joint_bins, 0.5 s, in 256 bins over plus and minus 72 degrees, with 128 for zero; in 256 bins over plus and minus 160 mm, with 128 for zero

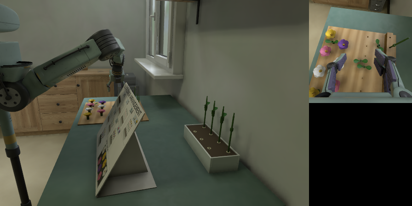R joints -1 119 -107 94 -50 42 -19, 585 517 145, -7 54 -84, 99 14 0, 76. Torso joints 611. Base. Camera 565 -778 465, 20 93 -31, 98 -21 2

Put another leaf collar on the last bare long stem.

127 112 126 130 105 123 138 162 129 128 128 128
